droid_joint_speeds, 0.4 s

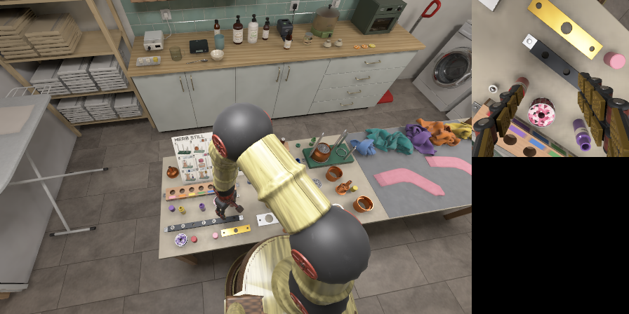R joints -34 19 47 106 -5 8 -9, 357 220 927, 0 -2 -100, -75 67 -1, 73. Torso joints 417. Base. Camera 46 193 1894, 54 -2 -84, -3 -100 0

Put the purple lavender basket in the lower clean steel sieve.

[-0.59, 0.14, -0.04, -0.17, -0.15, 0.07, 0.82, 0.45, 0.000, 0.000, 0.000, 0.000]
